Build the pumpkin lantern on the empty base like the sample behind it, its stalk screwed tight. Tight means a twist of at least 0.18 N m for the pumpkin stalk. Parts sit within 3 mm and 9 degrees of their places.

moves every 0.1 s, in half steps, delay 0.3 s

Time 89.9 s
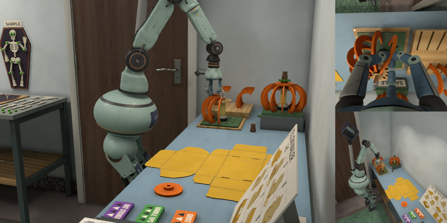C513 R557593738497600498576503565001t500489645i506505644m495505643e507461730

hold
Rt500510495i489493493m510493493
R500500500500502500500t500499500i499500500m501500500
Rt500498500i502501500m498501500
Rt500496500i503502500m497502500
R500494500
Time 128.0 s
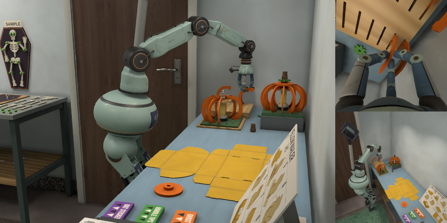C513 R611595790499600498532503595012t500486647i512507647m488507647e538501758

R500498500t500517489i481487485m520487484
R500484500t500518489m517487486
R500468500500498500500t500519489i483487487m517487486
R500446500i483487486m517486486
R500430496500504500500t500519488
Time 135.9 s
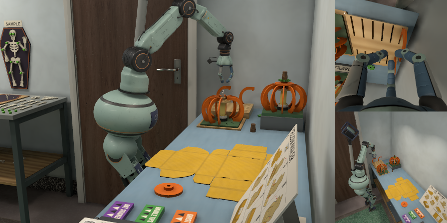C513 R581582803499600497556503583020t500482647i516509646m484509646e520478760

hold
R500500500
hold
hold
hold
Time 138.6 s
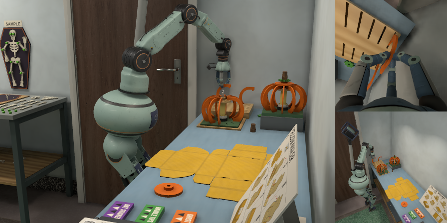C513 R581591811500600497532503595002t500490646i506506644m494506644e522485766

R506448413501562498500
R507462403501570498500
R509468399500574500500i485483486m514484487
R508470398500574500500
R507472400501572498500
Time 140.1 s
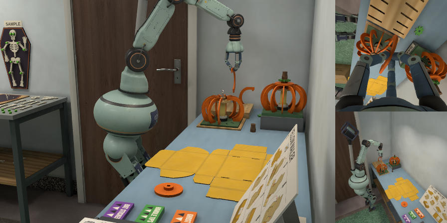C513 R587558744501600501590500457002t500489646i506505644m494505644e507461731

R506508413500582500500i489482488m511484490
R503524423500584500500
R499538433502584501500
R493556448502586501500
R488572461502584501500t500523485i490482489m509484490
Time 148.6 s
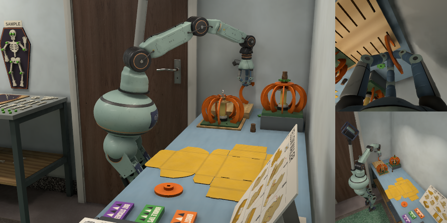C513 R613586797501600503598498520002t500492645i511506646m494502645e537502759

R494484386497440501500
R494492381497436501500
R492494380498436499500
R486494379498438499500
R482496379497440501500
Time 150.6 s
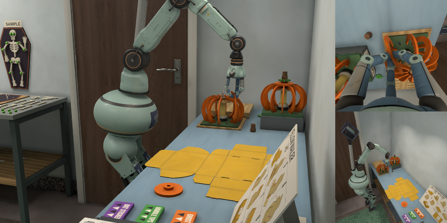C513 R577586697497600500438498579001t500493645i511506646m495502645e515468713

R499502509500500500500
hold
hold
hold
hold
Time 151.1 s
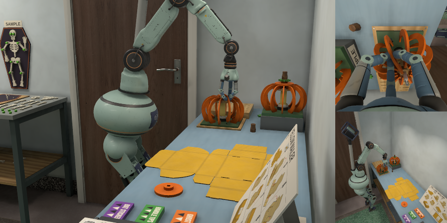C513 R573590705497600500434498575001t500493645i511506646m495502645e514466717

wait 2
R502502501499498502500
R502504501495498504500
R502508501495498504500
R501510503496498502500
R499512502
R499510502
R500510500
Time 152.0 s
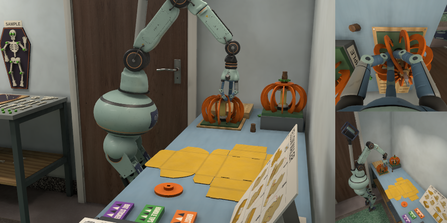C513 R573591705495600497433498574001t500493645i511506646m495502645e515467717

R500510500
R500510500
R500510500
hold
hold
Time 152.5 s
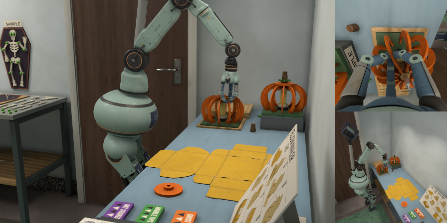C513 R573593706494600496432499574001t500493645i511506646m495502645e517468717

R500500500
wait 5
Rt500509495i487492492m513494492
Rt500499500i499500500m501500500
Rt500498500i502501500m498501500
R500500500t500496500i503502500m497502500
R502488501t500494500i505503499m492506500
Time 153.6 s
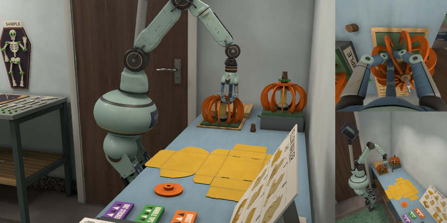C513 R573594706494600496432499574002t500492645i511506646m494502645e517469717

R502472501t500494501i505503500m490508501
R502454504t500495501i503502500m489508501
R502444504t500497501i500500501m494505502
R502448501t500498501m499501501
R503462499
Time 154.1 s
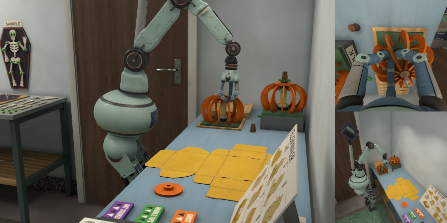C513 R574590706494600496432499574018t500484646i517510646m486507645e516468718

R503480499
hold
hold
hold
B502496500
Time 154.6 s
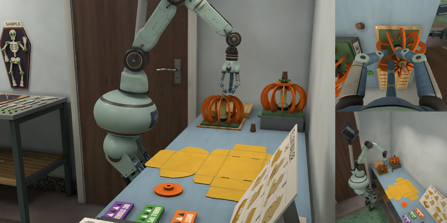C513 R574580706494600496432499574021t500482647i516510647m484510647e510463719

B506490500
B511483500
B515477500
B518472499
B520468499
B521467500
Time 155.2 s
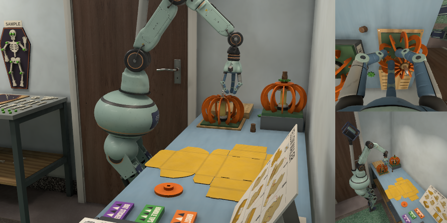C513 R576580701494600496432499574021t500482647i516510647m484510647e512464715

B521467500
R499500502 B521468500
B519471499
B516475499
B512480500
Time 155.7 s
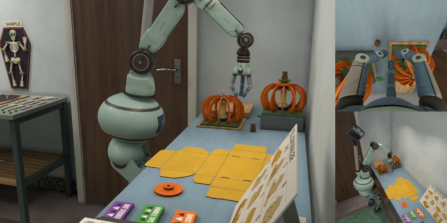C513 R584580681494600496432499574021t500482647i516510647m484510647e520464696

B508487500
hold
hold
hold
hold
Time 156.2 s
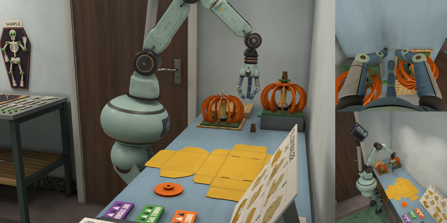C513 R589580669494600497433499574021t500482647i516510647m484510647e525463682

hold
hold
hold
R490502485500502500500
R479506465500506500500
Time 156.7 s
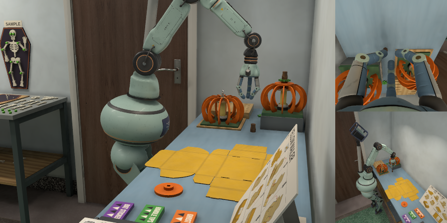C513 R589580670494600496433499574021t500482647i516510647m484510647e525463683

R464510442501512498500
R451514424499516497500
R442516409498518499500
R438518400498520499500
R437518397498522499500
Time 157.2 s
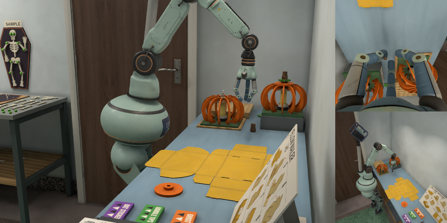C513 R583582660495600497438499578021t500482647i516510647m484510647e523463680

R433518395498524499500
R434520398498524499500
R435520396498524499500
R435520396498522499500
R433518395498524499500
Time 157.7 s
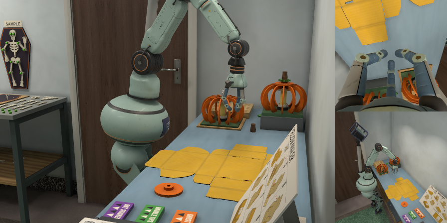C513 R566587633496600498455500589021t500482647i516510647m484510647e519462670

R432518397498524499500
R435518396498526499500
R437520397498526499500
R435520396498526499500
R433518395498524499500
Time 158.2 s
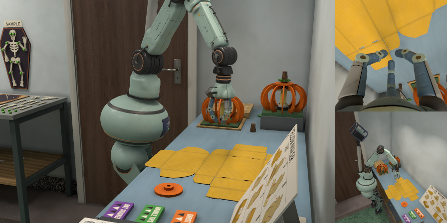C513 R549592605497600499476501597021t500482647i516510647m484510647e515465655

R435518396498524499500
R436518399500524500500
R434520398500524500500
R436520399498522499500
R435518396498522499500
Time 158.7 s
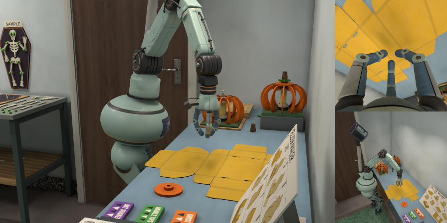C513 R531597576498600499500501600021t500482647i516510647m484510647e510473638

R435518396498520499500
R435518396498520499500
R436518399498518499500
R436520399498516499500
R441526406500514500500
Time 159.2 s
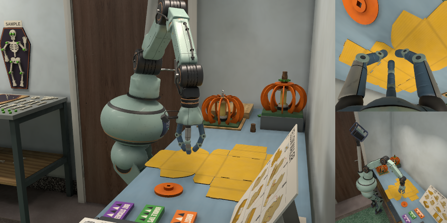C513 R514602548499600500520500598021t500482647i516510647m484510647e502487619

R451532421500512500500
R471536451497508501500
R487534479
R497522494
hold
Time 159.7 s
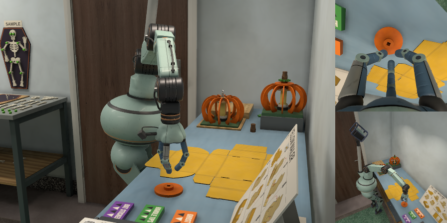C513 R498609524500600501533499594021t500482647i516510647m484510647e491510604

hold
hold
hold
Rt500488500i510506500m490505500
Rt500486500i511506500m489506500
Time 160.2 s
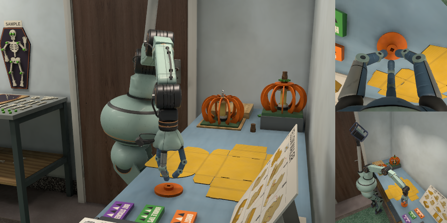C513 R497613522500600500534500594021t500482647i516510647m484510647e490516602

hold
R500502500i505503500m495503500
R500514500
R499524502
R499528502
R500528500
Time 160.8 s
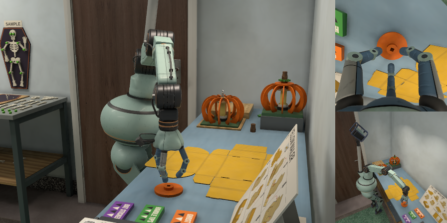C513 R498613522500600500534500594046t500468647i527515647m473515647e490515602

R500526500501500498500
R500524500
R500516500
hold
hold
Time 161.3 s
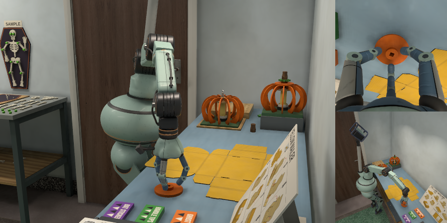C513 R498620523500600500534500594048t500468647i528516647m472516647e490520601

Rt500505500i496497500m504498500
hold
Rt500505500i496497500m504498500
Rt500505500i495498500m504497500
Rt500505500i495498500m504497500
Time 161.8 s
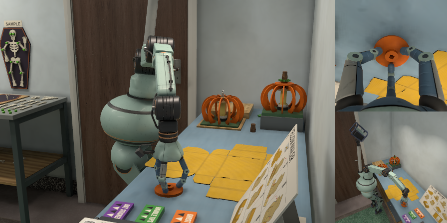C513 R497622523500600500534499594044t500470647i526515647m474515647e490521600

Rt500505500i495498500m504498500
Rt500505500i496497500m505498500
Rt500505500i496497500m504498500
Rt500501499i499499499m501499499
R500498500t500506497i491495496m508495496
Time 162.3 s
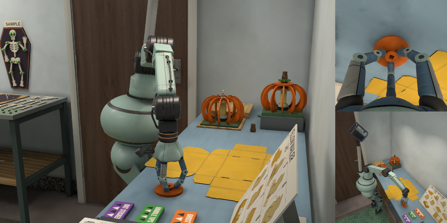C513 R497622523500600500534500594030t500478647i521512647m480512647e490521600

R500478500t500512494i484491492m515491492
R501454505t500516492i480488489m519489489
R512440532t500515493m518490490
R523440564
R535452592i482489490
R540466611500502500500
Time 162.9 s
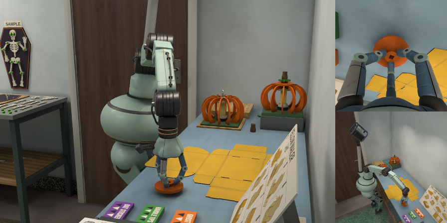C513 R498617523500600500534500594026t500480646i519511646m482510646e490517601

R542474616
R542476616502502501500
R543476617
R543476617
R542476619503502499500
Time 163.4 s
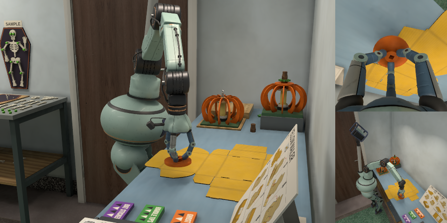C513 R506606548501600499535501594026t500480646i519511646m482510646e497489616

R543478617
R542478616
R543476617502502501500
R544476615
R543476617503502499500
